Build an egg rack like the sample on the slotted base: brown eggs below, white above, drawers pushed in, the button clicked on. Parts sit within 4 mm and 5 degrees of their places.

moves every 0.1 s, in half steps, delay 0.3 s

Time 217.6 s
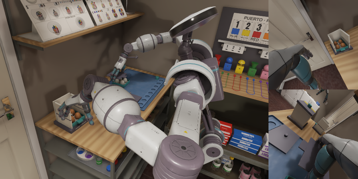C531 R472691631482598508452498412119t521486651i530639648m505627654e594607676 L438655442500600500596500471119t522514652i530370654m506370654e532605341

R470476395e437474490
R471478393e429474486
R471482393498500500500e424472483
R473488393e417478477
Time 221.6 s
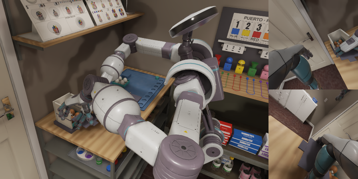C531 R433709505480598508444495418119t521485651i531639648m505627655e500616622 L438655442500600500596500471119t522514652i530370654m506370654e532605341

R500496498510500494500
R498492498502500498500
R500492500495500503500
R501500504490500506500
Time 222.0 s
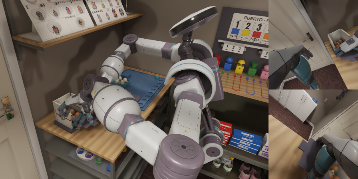C531 R432710506482598511444499417119t521485651i531639648m505627655e498612619 L438655442500600500596500471119t522514652i530370654m506370654e532605341

R500502502490500506500
R498506502498500502500
R498506500505500497500e491484486
R498500500507500495500
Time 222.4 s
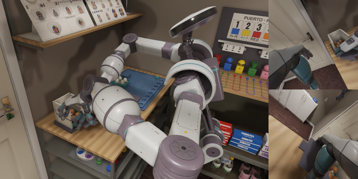C531 R432709506480598508444495418119t521485651i531639648m506627655e500616622 L438655442500600500596500471119t522514652i530370654m506370654e532605341

R498496500507500495500
R500494502502500498500
R500494502495500503500
R500500502491500504500
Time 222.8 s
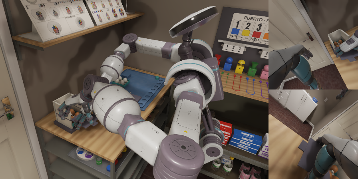C531 R432710506482598511444499417119t521485651i531639648m505627655e498612619 L438655442500600500596500471119t522514652i530370654m506370654e532605341

R500504502493500505500
R500504500498500502500
R498504498505500497500
R498500498507500495500
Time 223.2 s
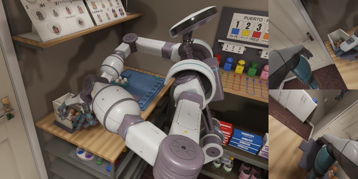C531 R432710506481598508444495418119t521485651i531639648m505627655e499615621 L438655442500600500596500471119t522514652i530370654m506370654e532605341

R498496500507500495500t500505501i498490503m501499501
R499494504502500498500
R497492503495500503500
R499500504e505506507
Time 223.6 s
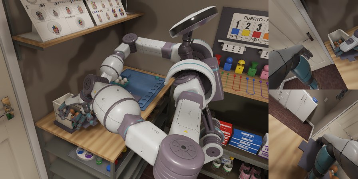C531 R432710506482598511444499417119t521485651i531639648m505627655e498612619 L438655442500600500596500471119t522514652i530370654m506370654e532605341

R497504503
R491502502
R489502504
R486500509
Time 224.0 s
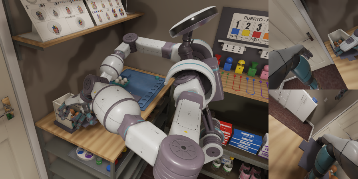C531 R431709507481598509444497417119t521486651i530638648m506628655e498612620 L438654442500600500596500471119t522514652i530370654m506370654e532605341

R485500513
R483500513
R483498511
R486500509
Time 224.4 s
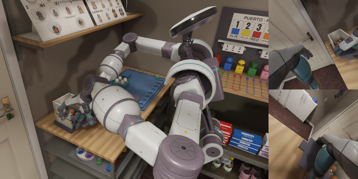C531 R428710508481598509444497417119t521486651i530638648m506628655e498611620 L438655442500600500596500471119t522514652i530370654m506370654e532605341

R490500506
R495500503
hold
hold
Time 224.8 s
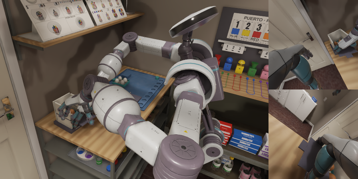C531 R426710510481598509444497417119t521486651i530638648m506628655e498611619 L438655442500600500596500471119t522514652i530370654m506370654e532605341

hold
Rt499503501i500493503m500498500
Rt500501500i500498501m500499500
Rt500500499i500500499m500501500
Ri500500499
Rt500499500i500501500m500502500
Rt500498499i500502499m500502499
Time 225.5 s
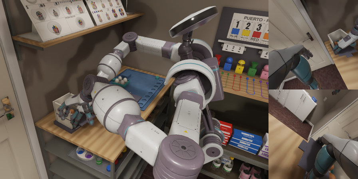C531 R425710510481598509444497417119t521485650i530639648m506628655e498611619 L438655442500600500596500471119t522514652i530370654m506370654e532605341

R498496500t500497499i500502499m500503499
R498480500t500497498m500503498
R500462498t500497500i500500501m500498500e502468502
R510456494502498502500t500502502i500496503m500494500e502462500
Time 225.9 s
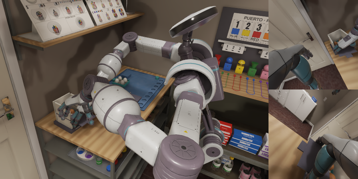C531 R425709510481598509444497417119t521484649i530640647m506630654e498610619 L438655442500600500596500471119t522514652i530370654m506370654e532605341

R519462488503496503500t500506504i500492505m500501500e502470500
R526476483505494503500t500510504i500490506e499482496
R532492478505492503500t500511503i500489505e497492495
R534500477507490504500t500510501i500489503m500501500
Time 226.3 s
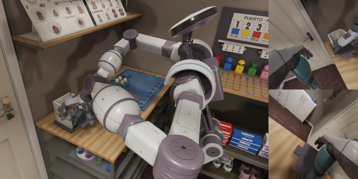C531 R427702509480597510445497417119t521484651i530637649m506628654e499604620 L438654442500600500596500471119t522514652i530370654m506370654e532604341

R536500475507490504500t500506500i500489501
R536498475507492506500t500504500i500492500
R539498474505492505500t500505500i500492500
R538500476505490505500t500508500i500491500
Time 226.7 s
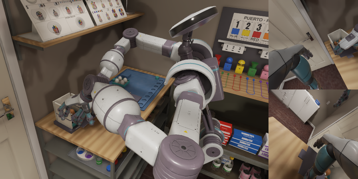C531 R433700505476596513450500413111t522496653i530622655m506632654e498603618 L438655442500600500596500471119t522514652i530370654m506370654e532605341

R534500477507490504500t500505500i500494500e491492484
R531500480505492503500t500505500i500494500e491490484
R524498483505494503500t500502500i500498500m500498500
R517502489t500506500i500496500m500497501
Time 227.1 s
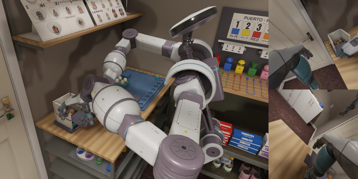C531 R441700500472595516456502410098t522504653i530612654m506632654e497604616 L438655442500600500596500471119t522514652i530370654m506370654e532605341

Rt500502500i500499500
Rm500495501
Rm500492500
Rm500490500
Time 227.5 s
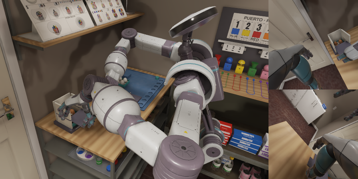C531 R444700497470594517458503409091t522508653i530608654m506629654e496603615 L438655442500600500596500471119t522514652i530370654m506370654e532605341

Rm500489500
Rm500489500
Rm500495500
Rt500504500i500497500m500502500
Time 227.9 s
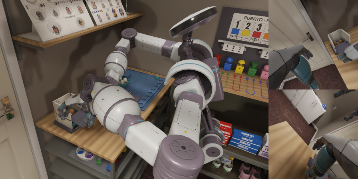C531 R444700497470594517458503409086t522508653i530608654m506618655e496603615 L438655442500600500596500471119t522514652i530370654m506370654e532605341

R505510503498498502500t499500500i500500501m500498500
R511520505495496503500i500500501m499500500
R509528506t500503500i500498500m500497500
R503528507t500507500i500495500m500498500
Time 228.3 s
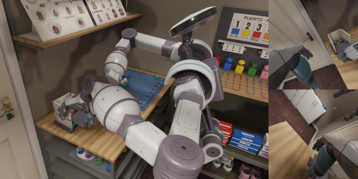C531 R445700497469594516459502409081t522509653i530607655m506615655e496603615 L438655442500600500596500471119t522514652i530370654m506370654e532605341

R494520507t501510500i500493500m500496500
R490512506t500496500i500503500m500498500
R484502507t500494500i500504500m500497500
R484500509t500493500i500505500
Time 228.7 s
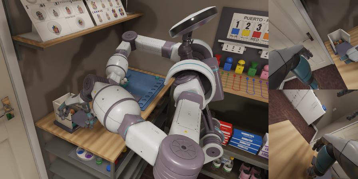C531 R445706499468594515460501408072t522515653i530603655m506611655e497609618 L438655442500600500596500471119t522514652i530370654m506370654e532605341

R483496511t500497500m500499500
R486496509
R490498506
hold
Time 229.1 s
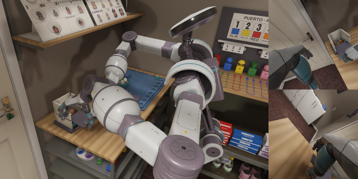C531 R442706500468594515460501408079t522509653i530608655m506608655e497608618 L438655442500600500596500471119t522514652i530370654m506370654e532605341

hold
hold
R488498508t499499500e500488498
R474496515e500480498
R462496522t498499499
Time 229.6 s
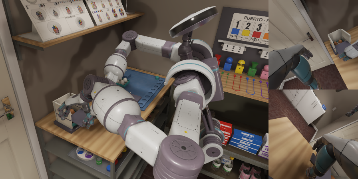C531 R441706501468594514460501408080t522508654i530608655m506608655e497608618 L438655442500600500596500471119t522514652i530370654m506370654e532605341

R460502524i500502500
R453498526502500500500t500504500i500499500m500498500
R453496524t500500501i500500499m500499500
R458498523m500500499
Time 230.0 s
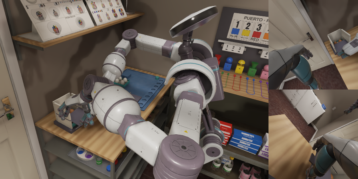C531 R434705505468594515460501408080t521508653i530608655m506608655e498604618 L438655442500600500596500471119t522514652i530370654m506370654e532605341

R462498522500500498500t500498500m500501500e495476487
R472498516e496480491
R479498510e497486493
R486502509e498498498
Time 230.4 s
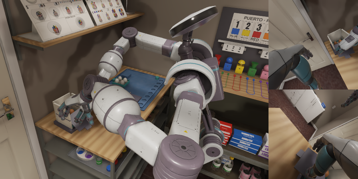C531 R425705510469594515460502408080t521508654i530608654m506608654e497600616 L438655442500600500596500471119t522514652i530370654m506370654e532604341

R486496507e499492496
R495502505
hold
hold
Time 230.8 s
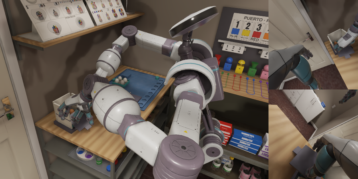C531 R422705512469594515460502408080t521507653i530608654m506608655e496598615 L438655442500600500596500471119t522514652i530370654m506370654e532605341

R512494492
R522486486500502500500t500498500i500502500m500502500
R522482486501510496500t500495500i500505500m500505500
R517484489500518492500t500492500i500509500m500508500
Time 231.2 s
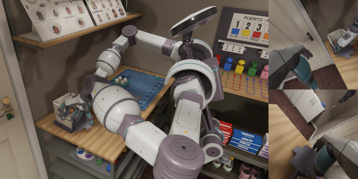C531 R422704512469594515460502408080t521507653i530608654m506608655e497598615 L438655442500600500596500471119t522514652i530370654m506370654e532605341

R508488494501522488500t500490500i500510500m500510500
R503492497501522488500t500489500i500510500m500511500
R498492500500518492500t500490499i500507501m500511500e494490488
R500496500499514494500t500490498i500505500m500511499
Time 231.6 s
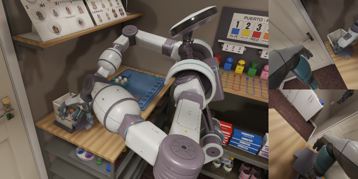C531 R426701510476595518451504413097t521499653i530617654m506617655e496598615 L438655442500600500596500471119t522514652i530370654m506370654e532605341

Rt500490496i500510496m500511497
Rt500488495i500513494m500511495
Rt500488494i500514493m500510494
Rt500492495m500507496
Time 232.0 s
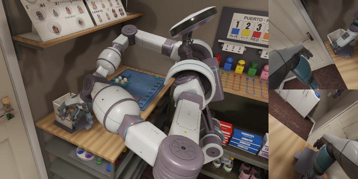C531 R426700509483596520442507419119t521486652i530626654m506631654e495596613 L438655442500600500596500471119t522514652i530370654m506370654e532605341

hold
Rt500499499
hold
hold
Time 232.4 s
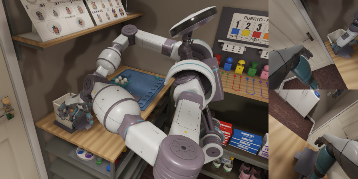C531 R426700510483596520442507419119t521476645i530640647m506641648e495596613 L438655442500600500596500471119t522514652i530370654m506370654e532605341

R505516495503500503500
R510534490506500508500
R515546487508498508500
R513542489506498508500
R505538495505500507500e494528490
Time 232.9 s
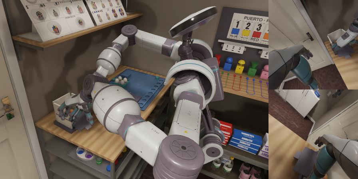C531 R427702509481596522442507419119t521475645i530640647m506641648e495599612 L438654442500600500596500471119t522514652i530370654m506370654e532605341

R500536502
R494532507
R496534509
R493526511
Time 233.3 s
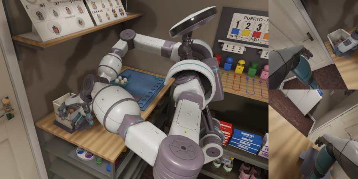C531 R428711508476594526442508419119t521475645i530640647m506641648e493605610 L438654442500600500596500471119t522514652i530370654m506370654e532604341

R496522509
R495516505
R497514503
R500510502
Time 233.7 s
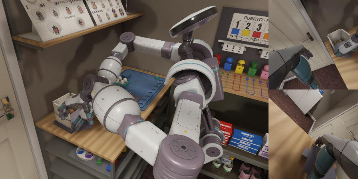C531 R427717509476594526442508419119t521475645i530640647m506641648e493610611 L438655442500600500596500471119t522514652i530370654m506370654e532604341

hold
hold
Rt500502501i500499501m500498501
Rt500505503i500495503m500495503
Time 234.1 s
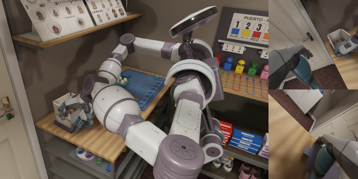C531 R427720510476594526442508419119t521475645i530640647m506641648e494612611 L438655442500600500596500471119t522514652i530370654m506370654e532604341

hold
Ri500500499m500496503
Rt500503502i500502499m500496503
Rt500504502m500495503
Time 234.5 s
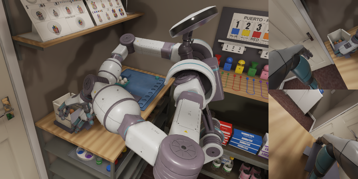C531 R427720510476594526442507419119t521479648i530638649m506637650e494612611 L438655442500600500596500471119t522514652i530370654m506370654e532604341

Rt500504502m500494502
Rt500504502m500494501
Rm500495501
Rt501503501m500501500
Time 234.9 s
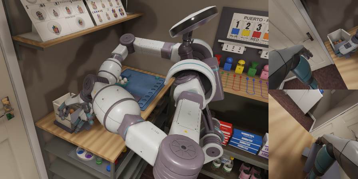C531 R427720510476594526442507419119t521483650i530640648m506632654e494612611 L438655442500600500596500471119t522514652i530370654m506370654e532604341

Rt501504502
hold
Rt500502501
Rt499500500i500497501
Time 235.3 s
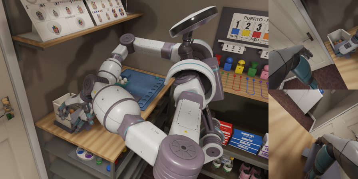C531 R427720510476594526442508419119t522487652i530640648m506630654e494612611 L438655442500600500596500471119t522514652i530370654m506370654e532604341

Rt500504501i500495502m500498501
Rt500508502i499493503m500496501
Rt500509502
Ri500494502m500496500
hold
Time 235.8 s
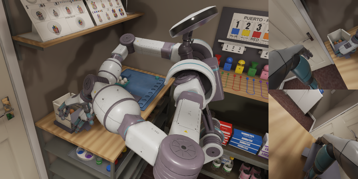C531 R427720510476594526442507419119t522488652i530637649m506631654e494612611 L438655442500600500596500471119t522514652i530370654m506370654e532604341

Rm500497501
Rt500508502
Rt500506502i500496502m500498501
Rt500502501i500499501m500499500
Rt500501500i500500499m500500499
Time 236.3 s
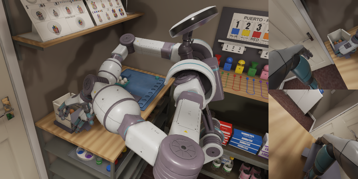C531 R427720510476594526442507419119t522489653i530636649m506629655e494612611 L438655442500600500596500471119t522514652i530370654m506370654e532604341

Rt500501500i500500499
Rt501500500i500501499m500501500
Rt500499500
Rt500497499i500503498m500503499
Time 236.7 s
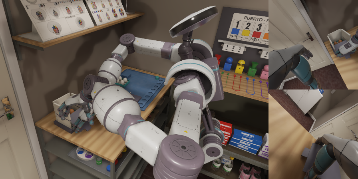C531 R427720510476594526442508419119t522488652i530637648m506630654e494612611 L438655442500600500596500471119t522514652i530370654m506370654e532604341

Rt500493497i500506496m500507497
Rt500491496m500506497
Rt499495497m500503498
Rt499499499i499500500
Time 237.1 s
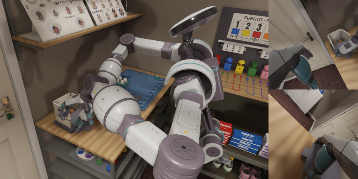C531 R427720510476594526442507419119t522485651i530641646m506633653e494612611 L438655442500600500596500471119t522514652i530370654m506370654e532604341

R500502502498498502500i499499501m500499500
R500504502495496503500i500498502
R500506502493496505500i500497502
R498504502493498505500i500497502
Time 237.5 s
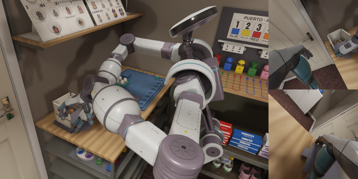C531 R427720510476594525442507418119t521480648i530643645m506636651e494612612 L438655442500600500596500471119t522514652i530370654m506370654e532604341

Ri500497502
Ri500497502
Ri500497502
Rt500503502m500497502
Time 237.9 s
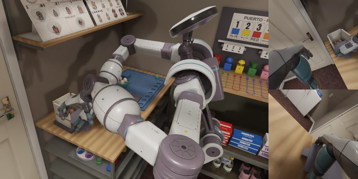C531 R426720511473594521444502417119t521480649i530640647m506636651e496615615 L438655442500600500596500471119t522514652i530370654m506370654e532604341

Rt500504503i500495503m500496503
Rt500505503i500495503m500496503
Rt501506503i500499500m500495502
Rt500506502i500501499m500494501
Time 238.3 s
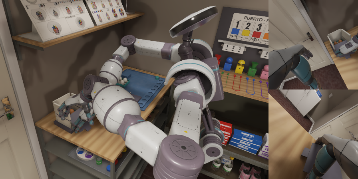C531 R426720510473594521444502417119t521482650i530637649m506634653e496615615 L438655442500600500596500471119t522514652i530370654m506370654e532604341

Rt500501500m500494500
Rt500501500i500498501m499500500
R500500500t500505501i499495502m500500501
Rt500509503i499493503m500499501
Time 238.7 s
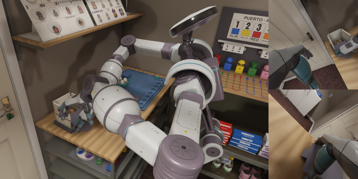C531 R426721510473594521444502417119t521486652i530638649m506628654e496615615 L438655442500600500596500471119t522514652i530370654m506370654e532604341

Rt500510503i499493503m500496501
Ri500493502
hold
Rm500497500
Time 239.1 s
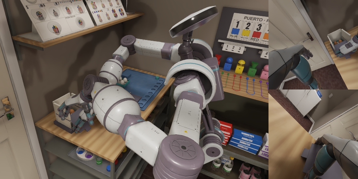C531 R426720510473594521444502417119t521487652i530636650m506629655e496615615 L438655442500600500596500471119t522514652i530370654m506370654e532604341

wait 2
R502500500
R507498497
R509498496e498496498
R510496494
R510496494
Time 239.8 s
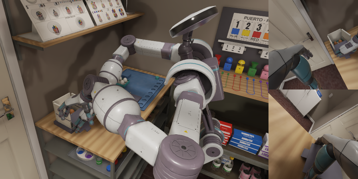C531 R427720510473594521444502417119t521488652i530635650m506628654e496615615 L438655442500600500596500471119t522514652i530370654m506370654e532604341

R510494494
R510494494
R510494494
R512496494
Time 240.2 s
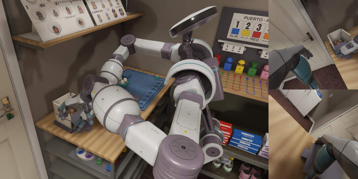C531 R429720509473594521444502417119t521488652i530635650m506628654e495615614 L438655442500600500596500471119t522514652i530370654m506370654e532605341

R510496494
R510496494
R510496494
R510496494
